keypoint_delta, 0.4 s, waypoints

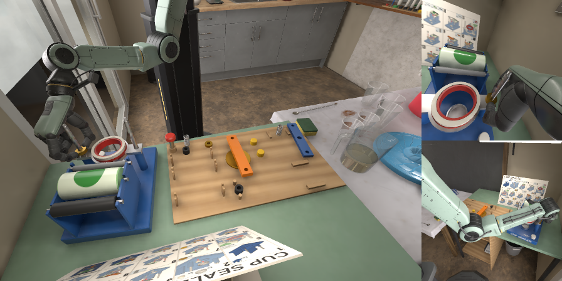R -382 416 388, 22 97 -11, -35 -3 -93, 12, tips 22 34 129, 23 76 131, 8 54 76, -14 51 67. Camera 1328, -1 69 72, 100 1 0

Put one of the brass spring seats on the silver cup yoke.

R501503500494500489502501511t500506498i501491496m500500500r500500500
